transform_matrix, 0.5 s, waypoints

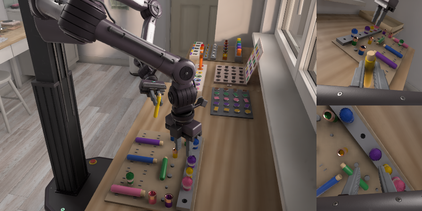R 540 -319 99, 5 6 -100, 85 -53 1, 34. L 388 -29 98, 45 -85 -29, -82 -52 25, 15. Base. Camera 626 -1067 692, -19 85 -50, 98 22 0
right matrix: 0.525 0.850 0.050 0.540 0.847 -0.527 0.064 -0.319 0.081 0.008 -0.997 0.099; gripper: 0.034
left matrix: 0.360 -0.816 0.452 0.388 -0.121 -0.521 -0.845 -0.029 0.925 0.250 -0.286 0.098; gripper: 0.015
base: 0.000 0.000 0.000

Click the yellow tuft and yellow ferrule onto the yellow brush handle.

right matrix: 0.511 0.859 -0.005 0.567 0.859 -0.511 -0.003 -0.360 -0.005 -0.003 -1.000 0.079
left matrix: 0.246 -0.827 0.505 0.385 -0.336 -0.561 -0.756 -0.032 0.909 0.016 -0.416 0.079; gripper: 0.000
base: 0.000 -0.001 0.000
